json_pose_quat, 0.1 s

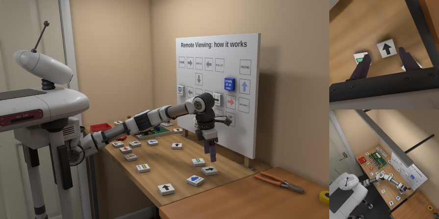R 561 -533 79, 14 -4 -99, -59 -80 -5, 68. Base. Camera -317 -1136 523, 70 68 -23, 69 -72 -3
{"arm": {"position": [0.561, -0.533, 0.079], "rotation": [0.002, -0.947, 0.313, -0.074], "gripper": 0.068}, "base": [0.000, 0.000, 0.000]}

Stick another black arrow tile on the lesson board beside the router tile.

{"arm": {"position": [0.557, -0.533, 0.058], "rotation": [0.000, -0.963, 0.268, -0.016]}}
